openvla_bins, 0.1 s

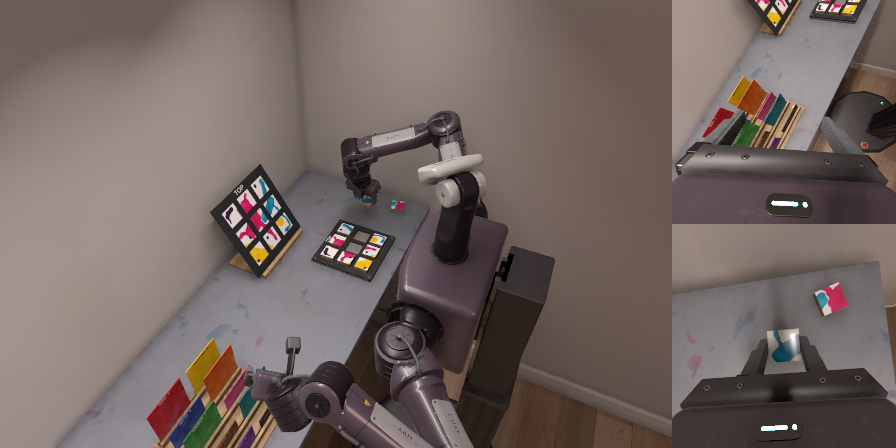R 114 -93 1723, 22 42 88, 87 33 -38, 45. L -117 315 976, -21 10 97, 95 23 18, 110. Base. Camera 1180, -3 -73 -68

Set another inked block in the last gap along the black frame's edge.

127 138 115 128 144 143 82 128 128 128 128 128 128 255 128 128 128
